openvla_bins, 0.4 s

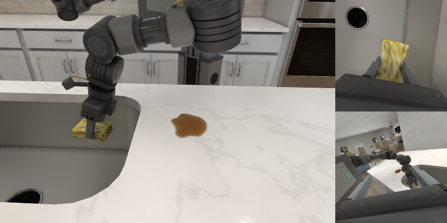R -329 -419 693, 74 40 -54, -68 44 -59, 110. L -218 49 657, -31 78 55, 19 -52 83, 53. Camera 1216, 1 -86 -50

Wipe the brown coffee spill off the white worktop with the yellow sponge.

128 115 120 128 128 128 255 128 115 120 128 128 128 120
